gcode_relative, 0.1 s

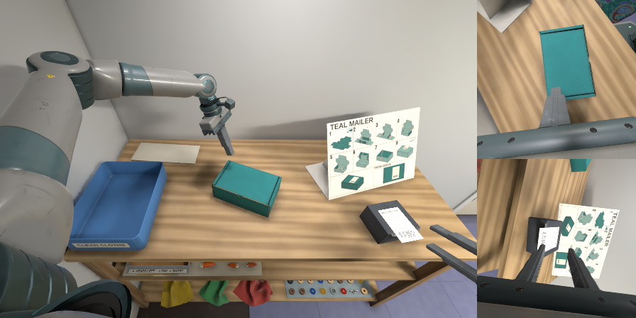R 593 -345 146, 72 51 -47, 39 27 88, 50. L 667 312 162, 0 -34 -94, -100 0 0, 0. Base. Head 24 44. Camera 130 47 712, 66 28 -70, 40 -92 1

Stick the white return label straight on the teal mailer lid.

T1 G91 G1 X2.4 Y2.4 Z-8.2
